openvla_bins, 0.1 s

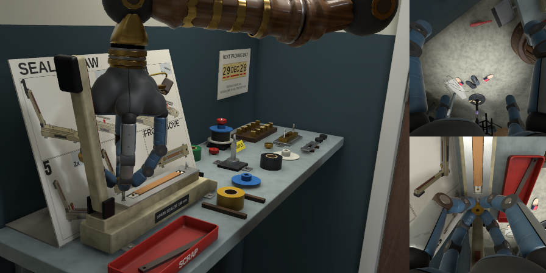R -134 66 714, -7 97 22, 25 23 -94, 19, tips 0 -20 178, 19 0 179, 0 19 178, -19 0 179. L -308 -40 397, -4 96 27, 30 -24 92, 195, tips 0 110 179, 110 0 179, 0 -110 179, -110 0 179. Base. Camera 365, 5 -96 -26

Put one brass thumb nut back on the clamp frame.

128 128 128 128 128 128 6 128 128 128 128 128 128 128 128 128 128 128 128 128 128 128 128 128 128 255 128 128 128 128 128 128 128 128 128 128 128 128 128 128 128
